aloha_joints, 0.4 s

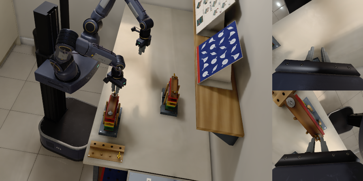R joints 13 23 26 111 -35 58 -40, 411 -188 214, 0 0 -100, -96 28 0, 18. L joints 6 21 16 105 -29 62 10, 430 202 242, 0 0 -100, 26 96 0, 24. Torso joints 569. Base. Camera 822 -1353 1535, -16 67 -72, 92 36 13
[0.097, 0.363, 0.287, 1.836, -0.513, 1.078, 0.182, 0.21, 0.221, 0.400, 0.454, 1.937, -0.616, 1.016, -0.706, 0.17, 0.569, 0.000, 0.000, 0.000]

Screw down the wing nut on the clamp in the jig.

[0.097, 0.363, 0.287, 1.836, -0.513, 1.078, 0.182, 0.21, 0.255, 0.429, 0.482, 1.949, -0.652, 0.995, -0.953, 0.17, 0.569, 0.000, 0.000, 0.000]
